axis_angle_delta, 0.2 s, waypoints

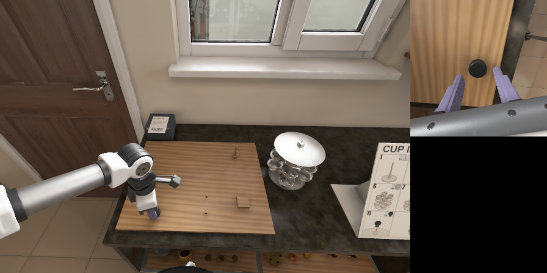R 574 60 69, 1 1 -100, -100 -3 -1, 48. Base. Head -15 43. Camera 250 -22 640, 71 -19 -68, -26 -97 0

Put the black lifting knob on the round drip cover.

position: 0.0 -0.2 -1.0
base: 0.0 0.0 0.0
